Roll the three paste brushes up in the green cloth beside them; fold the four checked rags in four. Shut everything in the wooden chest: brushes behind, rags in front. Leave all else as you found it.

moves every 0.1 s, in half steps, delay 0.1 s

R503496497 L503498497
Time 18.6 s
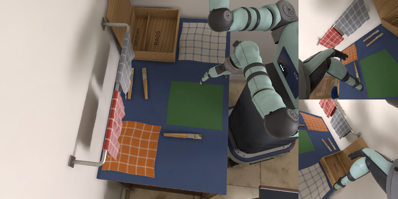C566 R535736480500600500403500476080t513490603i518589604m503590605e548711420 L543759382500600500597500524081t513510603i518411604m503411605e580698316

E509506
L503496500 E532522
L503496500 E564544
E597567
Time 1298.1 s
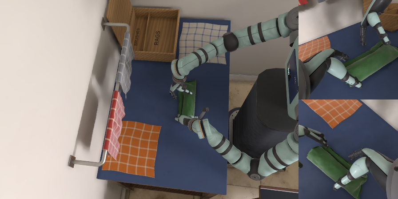C566 R513822392554579472418558506080t513490604i518588605m504589605e572784443 L518828366520586547598486483078t513506605i518415606m503416605e589810299

R505510495 L505516509
R504512498 L505516509
R504512498 L503516510
R506512497 L503516510
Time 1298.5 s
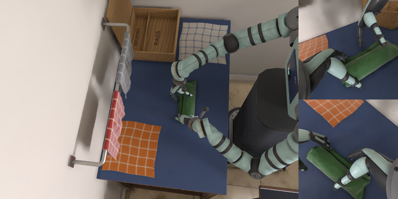C566 R514825391554579472418557505080t513490604i518588605m504589605e572785442 L519832368521586547597486482078t513506605i518415606m503416605e590811300

R506512497 L505514509
R504508498 L505510507
R504504499 L503508506
R502502500
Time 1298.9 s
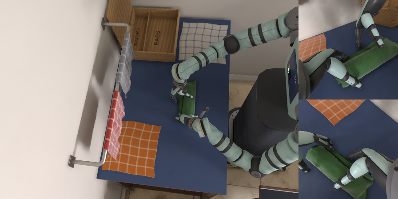C566 R514828390554579472418557506080t513490604i518588605m504589605e573786441 L519834369519586547598487483078t513506605i518415606m504416604e591812301

Lm500499501
hold
Lm499499502
R502496502 L505504505
Lm499498502
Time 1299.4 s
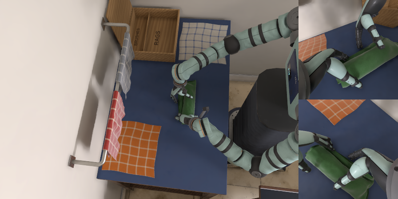C566 R514828390554579472418557505080t513490604i518588605m504589605e573786441 L519834369519586547598488483078t513506605i518415606m504416605e591812302

L505506505500500498500e503504510
L504504503501502504500m499498501e511506507
L504504503501502510500
L504502503500500512500
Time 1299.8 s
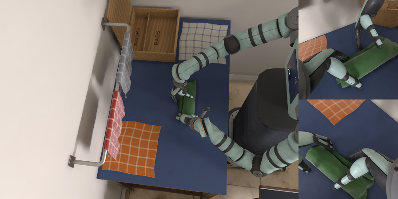C566 R514828390554579472418557505080t513490604i518588605m504589605e573786441 L519835370513587547598494483078t513506605i518415606m504416606e594813302

L506500501500500514500m499497501
L506498499500502516500m499498500
L504498499500502514500
L504500501m500501499
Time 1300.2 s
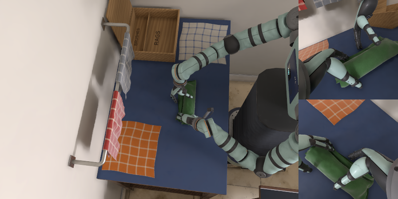C566 R514828390554579472418557505080t513490604i518588605m504589605e573786441 L519835369505588547598504482079t513506605i518415606m503414606e598815301

L504500501500500502500
Lm501501499
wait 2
Lt500495500i500505500m500505500
Lt500489500i500510500m500511500
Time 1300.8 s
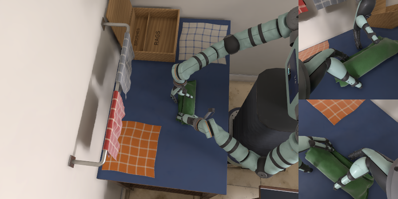C566 R514828390554579472418557505080t513490604i518588605m504589605e573786441 L520836370504588547598505482078t513506605i518416606m504415605e599815301

Lt500489499i500510499m500512500
Lt500491499i500509499m500512500
Lt500490500i500511500m500512500
Lt500488500i500512500m500512500
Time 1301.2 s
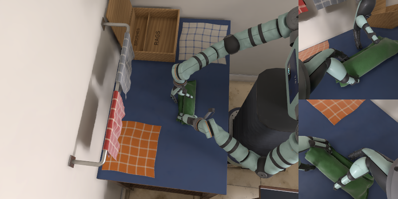C566 R514828390554579472418557505080t513490604i518588605m504589605e573786441 L520836369504588547598505482052t513493604i518428605m504429605e599815301

Lt500494500i500503500m499500500
Lt500489499i500504499m500500499
Lt500487499i500505499m500501499
hold
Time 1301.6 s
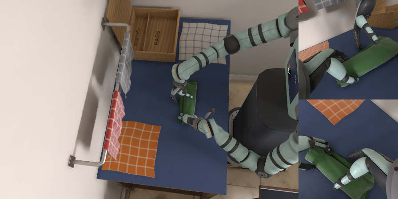C566 R514828390554579472418557505080t513490604i518588605m504589605e573786441 L520835369504588547598505482047t512491604i518431605m503431605e599815301

hold
hold
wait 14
R506496501 L502488504497500506500t501488499i500508500
R510496501 L502478504491498511500t501487499
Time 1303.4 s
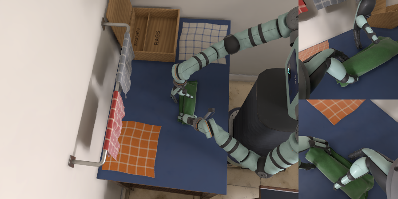C566 R515828390554579472418557505080t513490604i518588605m504589605e573786442 L520835370502589546598507482047t512490604i518431605m504431605e599815301

R514498500 L505476505490498513500m500503500
R516498500 L505474505492498513500
R518496498 L505474505492498513500m500504499
R518496498e502502512 L505474505490498513500
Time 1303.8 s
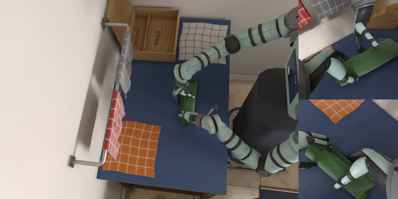C566 R518828390554580472418557505080t513490604i518588605m504589605e575788443 L520829370491592538597516483047t512490605i518431606m504431605e600816303

R518498500e500498516 L503476506490498513500
R518496500e502500514 L503476506490498513500
R520496499e504504512 L504474503490498513500
R522498497 L504476503492498513500
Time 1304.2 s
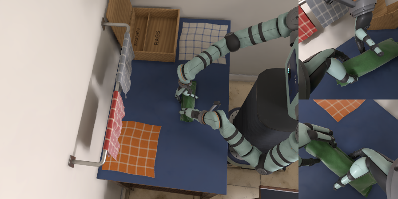C566 R521828390554580472418557506080t513490604i518588605m504589605e576789447 L520825371483593531596523483044t512489605i518432606m504432605e600817305

R522496497 L502482504495498511500t501488499i499508499m500504500
R520496499 L502490502497498506500
R514498500 L502494500
R506498499 Lt502487498i500507499m500505499
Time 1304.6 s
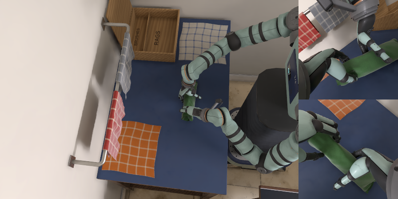C566 R525828389554580472418557506080t513490604i518589604m504589605e577791449 L520823371478593528595528483044t511489605i518433605m504432605e600817306

hold
Lt502488498i500507499m500505499
Rt500502501i500497501m500498500 Lt501493499i500505500m500504500
R504496499t500508501i500491501m500492500 Lt500505502i500499501m500502501
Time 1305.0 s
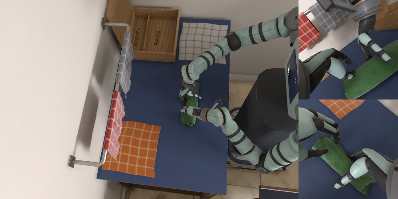C566 R525828389554579472418557506080t513491604i518588605m504588605e577790449 L520823371478593528595528483023t513475603i518442604m504438604e600817306

Rt500512501i500487501m500487501 Lt500504502i500499501m500500501
Rt500512500i500489500m500487500 Lt500507502i500497501m500501501
Rt500510500i500491500m500488500 Lt500504500i500499500m500501500
Rt500510500i500490500m500488500
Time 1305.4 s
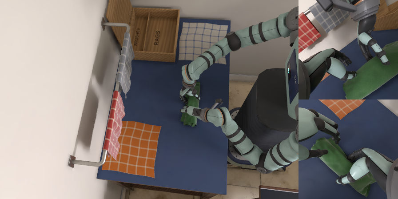C566 R525828389554579472418557505056t513505605i518573606m504574605e577791449 L520823371478593528595528483029t513481605i518440606m504439605e600817306

Rt500503500i500500499m500499500
Rt500507500i500498500m500499500
Rt500503500i500498500m500496500
Rt500503500i500495500m500495500
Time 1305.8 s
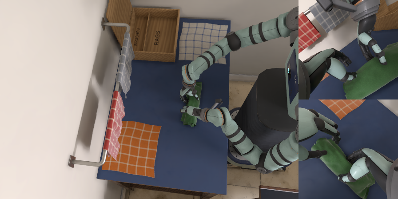C566 R525828389554579472418557505045t513512605i518569606m504570605e577791449 L520823371478593528595528483030t513482604i518440605m504439605e600817306

Rt500502500i500496500m500495500
Rt500503500m500499500
Rt500508499i500496499m500498499
Rt500501500i500498500
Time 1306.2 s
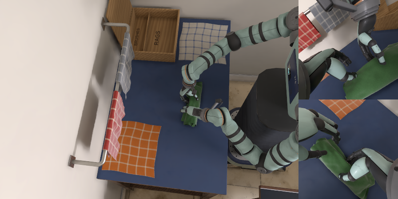C566 R525828389554579472418557505037t513515605i518565605m504566605e577791449 L520823371478593528595528483030t513482604i518440605m504439605e600817306

Rt500496500i500503500m500502500 L502496500t500497500i500502500m500503500
R500496500t500488500i500510500m500509500 L501496496500504502500t500498500i500501500m500501500
R498496500t500484500i500514500m500514500 L501494490499512504500t500493499i500504499m500502499
R496496501t500482500i500517500m500517500 L502492482497520504500t500499500i500501500m499500500
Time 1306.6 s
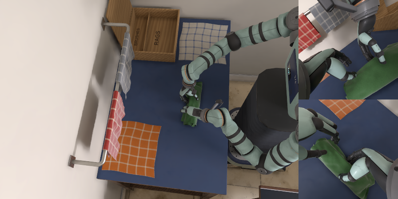C566 R525828389554579472418557505053t513507605i518573605m504573605e577790448 L520823370477593529593529479026t513480604i518441605m504441605e600816303

R494496503t500483499i500513500m500516500 L501490478499526506500t500497500i500502500m500501500
R492494503i500508499 L501490474499532508500t500500501i500500501
R490494503i500504499 L500490470497534508500t500498500i500501500
R490494501 L500488470497534508500t500494499i500504499m500503500
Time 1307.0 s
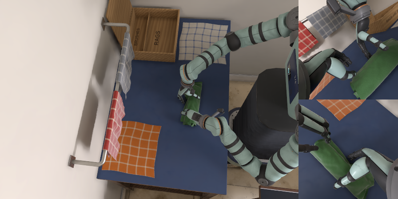C566 R522828389554579472418557505080t513491604i518585606m504588605e576789447 L520821365479593532585533458023t513478604i518443605m504442605e596809289

R490494501i500503499 L500488472499534508500t500501500i500501500m500501500
R492494503 L500492472499536508500t500502500
R494496503 L502496471499536508500
R496498502 L502500471501534510500
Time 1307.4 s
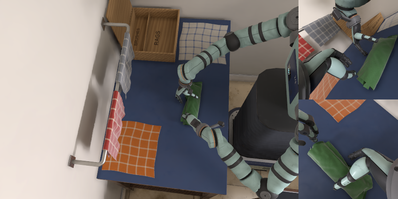C566 R520827389554579472418557505080t513490603i518586605m504589605e575788446 L520820358482592536568538437022t513477604i518444605m504443605e592797274

L502506471503534510500
R502498502 L502508471503534508500
L502510469503534508500
R502498502 L502510471503536508500
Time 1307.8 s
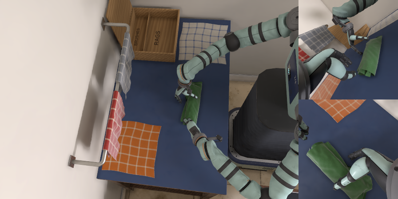C566 R520827389554579472418557505080t513490603i518586605m504589605e575788446 L520822351486590542547543423022t513478604i518444605m504443605e590787266

R502498502 L505510475503536508500
L506508483505536507500
R502498502 L504508487505534507500
L503510494505534505500
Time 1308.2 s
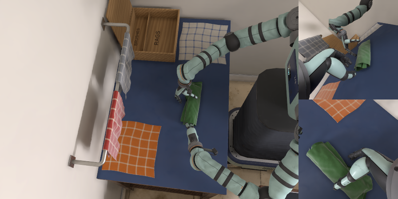C566 R520828389554579472418557506080t513490603i518586605m504589605e575788446 L521825347492588547522548415022t513478604i518444605m504443605e589791270

L504510499507534505500
L504510501507534505500
L504508501504530503500
L504504501502522504500
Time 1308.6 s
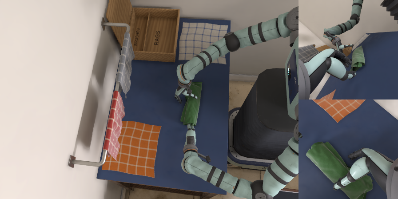C566 R520828389554579472418557506080t513490603i518586605m504589605e575788446 L521828347502585553499553415022t513478604i518444605m504443605e584793276

L504502501500514502500
R504496501
L502498500500502500500
hold
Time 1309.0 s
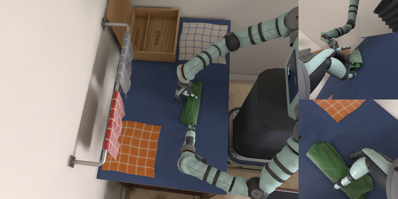C566 R520828389554579472418557505080t513490603i518586605m504589605e575788446 L522828346505585553493553416022t513478604i518444605m504443605e582792278

hold
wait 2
L502496504
R502498504
hold
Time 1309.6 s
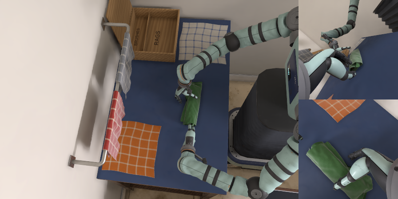C566 R520828390554579472418557505080t513490603i518586605m504589605e575788446 L522828347505585553493553416022t513478604i518444605m504443605e582792278

hold
hold
L499498506502502500500
L496502513506504499500
L494504519510504499500
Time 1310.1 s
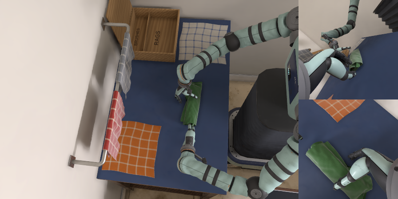C566 R520828390554579472418557506080t513490603i518586605m504589605e575788446 L521829347506584554492554417022t513478604i518444605m504443605e580793280

L493506521512504498500
L491506523512506498500e482514545
L491506523510506499500e482514547
L497504521508504501500e487512538
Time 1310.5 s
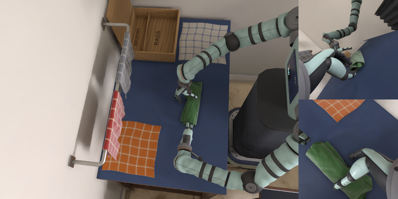C566 R520828390554579472418557506080t513490603i518586605m504589605e575788446 L519831352509578561489562422022t513478604i518444605m504443605e577796288

L501504520504502501500e492510529
L502504518e495510525
R504496501 L504504518500500500500e499510520
L506502515
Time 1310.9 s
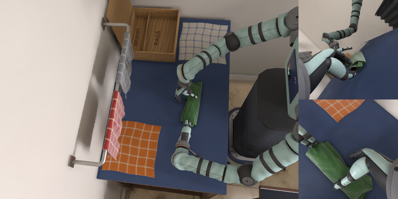C566 R520828390554579472418557505080t513490603i518586605m504589605e575788446 L518832356510576564488564425022t513478604i518444605m504443605e577799293

L504500516
L504498516
L504496514
L504494514
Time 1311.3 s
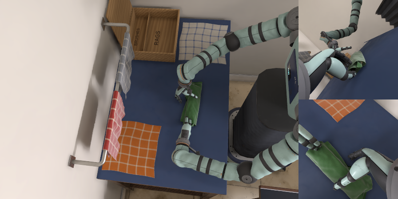C566 R520828390554579472418557505080t513490603i518586605m504589605e575788447 L519833359510576564488564425022t513478604i518444605m504443605e577799295

L504494514
L504494512
L504492512
L505490511
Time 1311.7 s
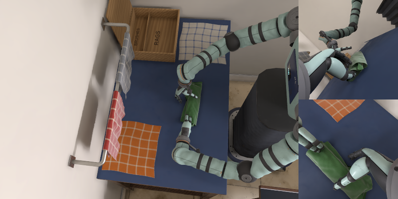C566 R520828390554579472418557505080t513490603i518586605m504589605e575788447 L519832362510576564488564424022t513478604i518444605m504443605e576800295

L505490509
L505492507
L503492508
hold
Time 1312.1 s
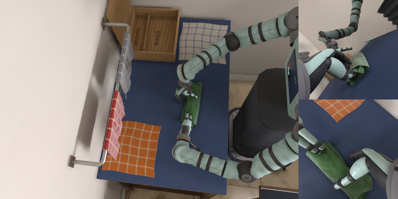C566 R520828390554579472418557505080t513490603i518586605m504589605e575788446 L520831364510577564488564424022t513478604i518444605m504443605e577800295

hold
hold
Lt500496500i500505500m500504500
hold
Lt500496500i500506500m500504500
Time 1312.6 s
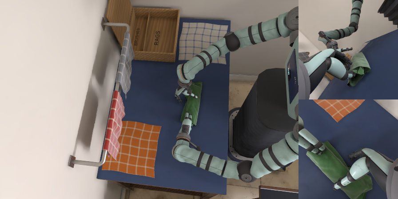C566 R520828390554579472418557505080t513490603i518586605m504589605e575788446 L519831364510576564488564424017t513476604i518447606m504446605e577800295

Lt500496500i500506500m500505500
Li500506500
Lt500497500i500506500m500505500
Lt500496500i500506499m500505500
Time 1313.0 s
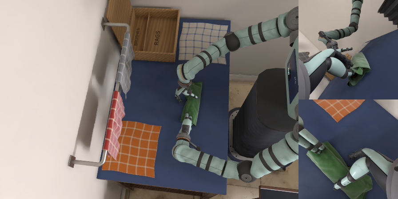C566 R520828390554579472418557505080t513490603i518586605m504589605e575788446 L519831364510576564488564424007t513472604i518454606m504451605e577800295

Li500506499m500505500
Lt500496500i500506499m500505500
Lt500496500m500505500
Lt500495500i500504499m500505500
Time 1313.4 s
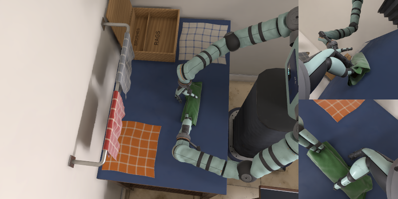C566 R520828390554579472418557505080t513490603i518586605m504589605e575788446 L519831364510576564488564424000t513470605i518458605m504456606e577800295

Lt500494500m500506500
Lt500494498i499505498m500502498
Lt501488496i499508496m500504497
Lt501483494i498511495m500505497
